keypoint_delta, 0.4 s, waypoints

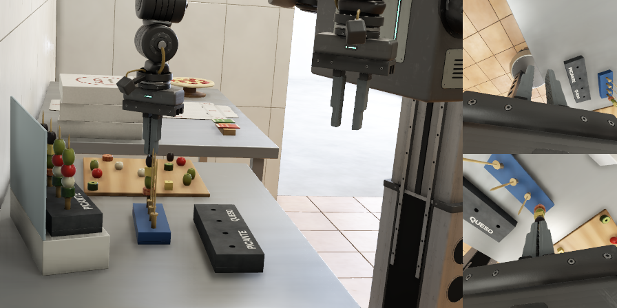R -133 342 1395, 0 100 0, -94 0 33, 2. L 183 191 1038, 0 100 0, -91 0 42, 20. Camera 490, 2 24 97, 100 -7 0

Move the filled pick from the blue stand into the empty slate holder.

R500481500496500501504500498
